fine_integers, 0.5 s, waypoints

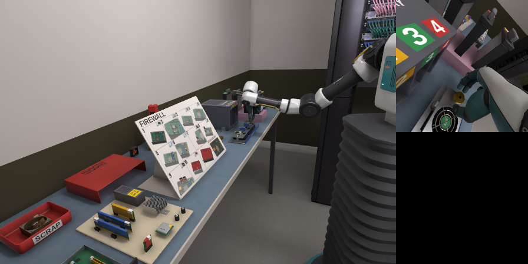R 485 -538 54, 0 0 -100, -25 -97 0, 34, tips 15 23 124, 23 72 126, 6 71 125, -10 40 65, -22 40 59. Base. Camera 563 854 479, 17 -92 -34, -99 -16 -6
48469,-53848,5439,-31121,3980,-30,3371,1493,2271,12382,2346,7161,12555,612,7124,12521,-982,3978,6550,-2159,3951,5928,0,0,0

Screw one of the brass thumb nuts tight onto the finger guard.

48305,-53912,5415,-28572,-13090,-41,3289,1499,2359,12434,2344,6960,12556,612,6970,12522,-986,3984,6518,-2138,3940,5873,-13,2,0
